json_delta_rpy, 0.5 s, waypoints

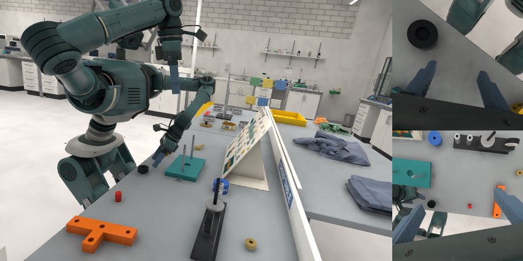R 363 -261 377, 17 6 -98, 33 -94 -1, 110. L 229 -42 26, -45 -21 -87, -43 90 0, 66. Base. Camera 571 -902 448, -19 94 -28, 97 23 11

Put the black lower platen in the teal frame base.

{"right": {"position": {"x": -18.7, "y": -42.4, "z": -89.1}, "rotation": {"roll": -0.4, "pitch": 0.3, "yaw": 0.0}}, "left": {"position": {"x": -10.6, "y": -49.9, "z": 61.4}, "rotation": {"roll": -0.3, "pitch": 0.0, "yaw": 9.6}}}
